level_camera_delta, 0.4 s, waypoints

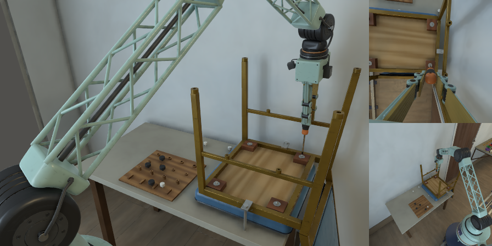R 446 512 1038, 7 100 7, 61 -10 78, 32. Base. Camera 803, -2 44 90, 100 6 0

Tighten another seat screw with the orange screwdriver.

R501507502498458497468 B500500500
